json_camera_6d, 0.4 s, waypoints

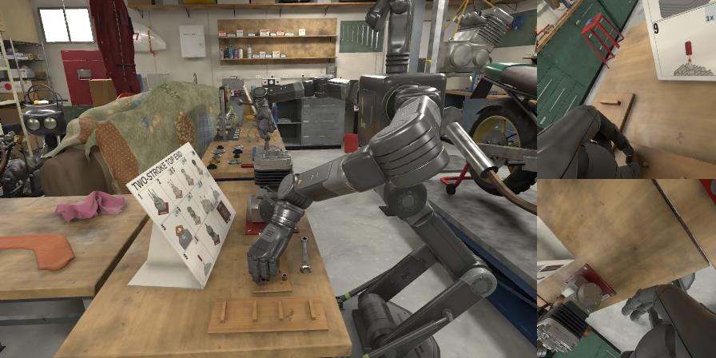R -8 -217 1342, 24 31 -92, 0 95 32, 66, tips 15 6 124, 24 87 125, 6 88 126, -10 40 66, -21 39 59. L -12 237 770, 2 95 32, 69 -24 68, 1, tips 15 -36 124, 16 -59 126, 6 -44 69, -10 -40 61, -21 -40 55. Base. Camera 499, -2 -94 -33
{"right": {"position": [-0.008, -0.217, 1.342], "rotation": [-0.972, 0.074, -0.224, -0.003, 0.947, 0.322], "gripper": 0.066, "thumb": [0.015, 0.006, 0.124], "index": [0.024, 0.087, 0.125], "middle": [0.006, 0.088, 0.126], "ring": [-0.010, 0.040, 0.066], "little": [-0.021, 0.039, 0.059]}, "left": {"position": [-0.012, 0.237, 0.770], "rotation": [-0.727, -0.210, 0.654, 0.687, -0.244, 0.685], "gripper": 0.001, "thumb": [0.015, -0.036, 0.124], "index": [0.016, -0.059, 0.126], "middle": [0.006, -0.044, 0.069], "ring": [-0.010, -0.040, 0.061], "little": [-0.021, -0.040, 0.055]}, "base": [0.000, 0.000, 0.000]}

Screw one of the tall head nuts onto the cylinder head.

{"right": {"position": [-0.008, -0.217, 1.342], "rotation": [-0.972, 0.075, -0.224, -0.001, 0.947, 0.322], "gripper": 0.066, "thumb": [0.014, 0.006, 0.125], "index": [0.024, 0.087, 0.125], "middle": [0.006, 0.088, 0.125], "ring": [-0.010, 0.040, 0.065], "little": [-0.021, 0.039, 0.059]}, "left": {"position": [-0.012, 0.231, 0.768], "rotation": [-0.725, -0.208, 0.657, 0.688, -0.248, 0.682], "gripper": 0.000, "thumb": [0.016, -0.046, 0.121], "index": [0.018, -0.047, 0.122], "middle": [0.006, -0.044, 0.066], "ring": [-0.010, -0.040, 0.058], "little": [-0.021, -0.041, 0.052]}, "base": [0.000, 0.000, 0.000]}
